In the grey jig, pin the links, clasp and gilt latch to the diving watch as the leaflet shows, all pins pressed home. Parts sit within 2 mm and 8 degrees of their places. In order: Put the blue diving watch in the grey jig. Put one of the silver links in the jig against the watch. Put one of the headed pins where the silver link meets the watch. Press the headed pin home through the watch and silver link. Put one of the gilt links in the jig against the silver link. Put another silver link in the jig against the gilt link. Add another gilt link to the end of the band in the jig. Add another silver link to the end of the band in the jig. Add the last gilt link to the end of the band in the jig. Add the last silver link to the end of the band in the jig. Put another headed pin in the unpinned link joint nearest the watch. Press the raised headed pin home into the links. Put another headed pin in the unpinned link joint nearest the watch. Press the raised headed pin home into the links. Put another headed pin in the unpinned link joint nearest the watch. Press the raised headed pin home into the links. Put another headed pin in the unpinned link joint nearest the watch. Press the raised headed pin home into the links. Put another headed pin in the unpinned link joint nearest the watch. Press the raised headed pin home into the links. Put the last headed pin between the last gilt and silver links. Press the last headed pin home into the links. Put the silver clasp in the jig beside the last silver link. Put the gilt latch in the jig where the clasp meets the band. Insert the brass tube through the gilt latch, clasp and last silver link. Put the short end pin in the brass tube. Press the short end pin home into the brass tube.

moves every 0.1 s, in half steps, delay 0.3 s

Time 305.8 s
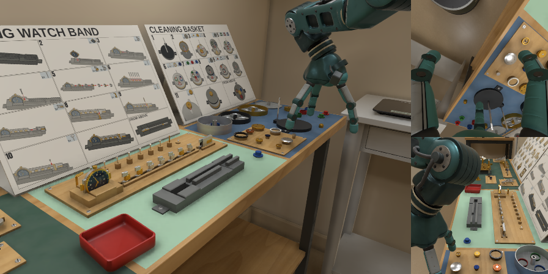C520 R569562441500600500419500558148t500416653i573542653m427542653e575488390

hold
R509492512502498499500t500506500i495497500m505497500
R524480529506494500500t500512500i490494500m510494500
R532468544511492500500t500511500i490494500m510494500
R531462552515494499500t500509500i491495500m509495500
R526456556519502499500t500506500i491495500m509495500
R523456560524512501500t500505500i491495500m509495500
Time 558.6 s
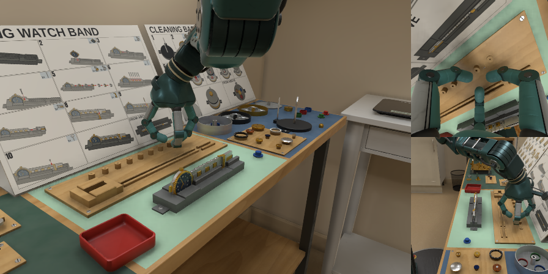C520 R483573421500600500597500476027t500478636i519511637m481511636e507505352

R500500500
hold
R497500503500504500500
R491500505500510500500
R488500508500514500500
R485500509500518500500
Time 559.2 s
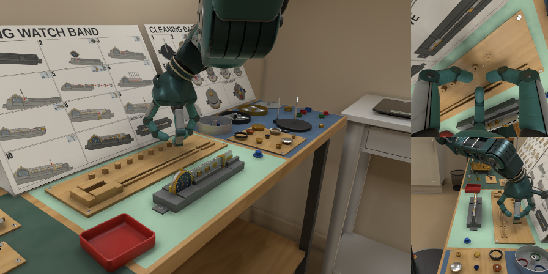C520 R483572421500600500597500476027t500478636i519511637m481511636e507505352

R485500509502518501500
R488502508502518501500
R489504506500516500500
R489506504500512500500
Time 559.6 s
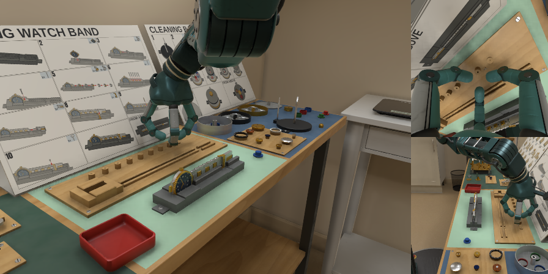C520 R481572423500600500594500467027t500478636i519511637m481511636e506504352

R494510504500508500500
R499514502
R500510500
R500506500
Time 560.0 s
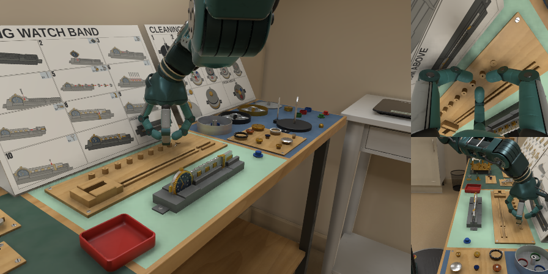C520 R478573424500600500590500456027t500478636i519511637m481511636e504504352

R500504500
R500506500
Rm500500501
R498506499
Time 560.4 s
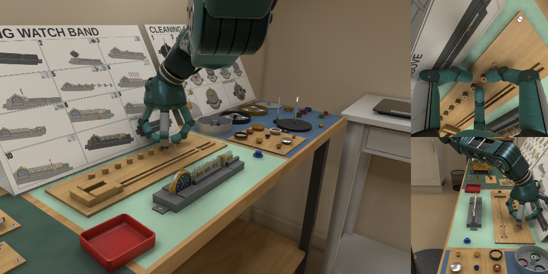C520 R478575424500600500589500455027t500478636i519511637m481511636e504504353

hold
hold
R501504498
R503502499
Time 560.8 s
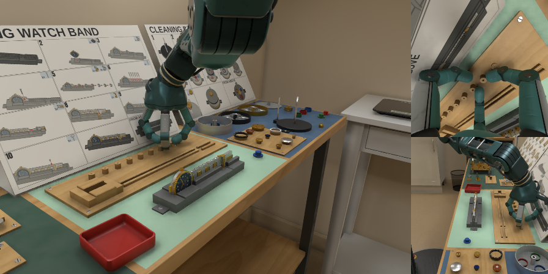C520 R478576424500600500589500455026t500478636i519511637m482511636e505504353

R505502498m499500501
R506500496
R506500496m500500499
R506500496m500500499
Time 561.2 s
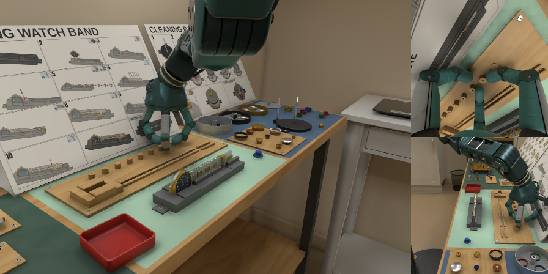C520 R478576424500600500589500455026t500478636i518511636m481511637e505504353

R504502495i501501500
R504502495
R502502495i501501501
R502502495
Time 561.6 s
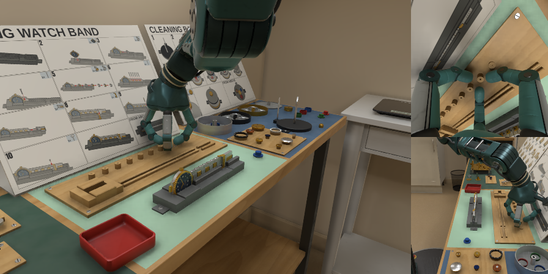C520 R480576424500600500589500455026t500478636i518510636m481511636e505505351

R501502494
R501502494
R501502494
R499504493
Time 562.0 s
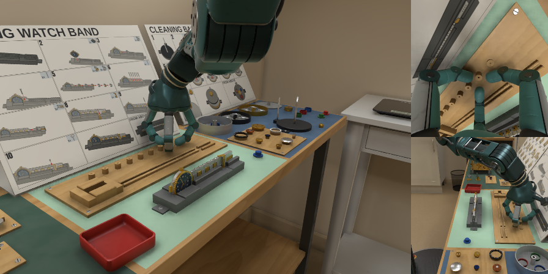C520 R480576423500600500589500455027t500478636i518511636m481511636e506506350

hold
Ri501501502
R499500497
R498494499
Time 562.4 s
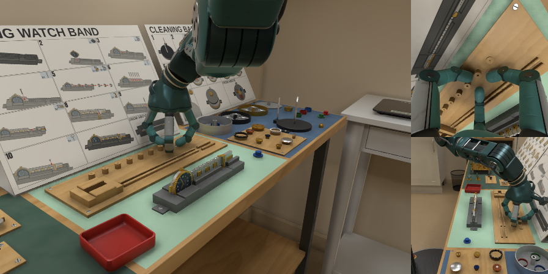C520 R480576422500600500589500455027t500478636i519511636m481511636e506507349

R504486502
R509480504i499500499
R516482503
R518488504
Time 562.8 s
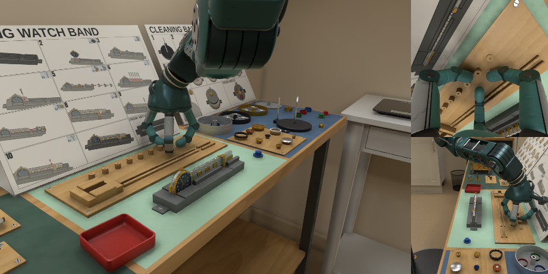C520 R480575421500600500589500455028t500478636i520511638m481511636e506508348

R514494504
hold
hold
hold
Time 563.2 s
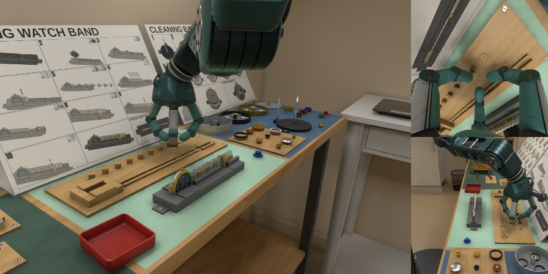C520 R483572422500600500589500455027t500478636i519511637m481511636e507508348

R501480498500510500500
R506460496500524500500
R520444494500532500500
R534440491500536500500
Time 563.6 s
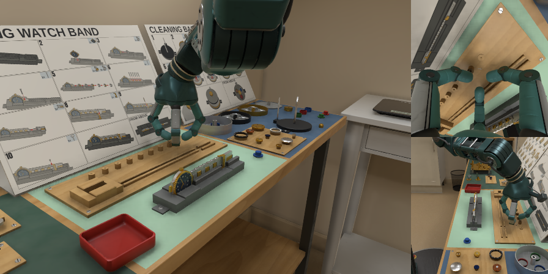C520 R484572422500600500589500454027t500478636i519511637m481511636e508508348

R541450492500534500500
R539470491498528499500
R524486495498516499500
hold
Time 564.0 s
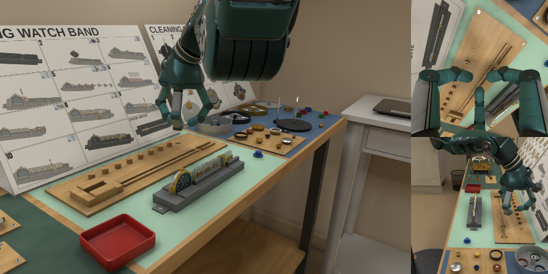C520 R488561421500600500578501437027t500478636i519511637m481511636e509511344

hold
hold
Rt500500501m500500501
Rt500493507i506503506m494504507
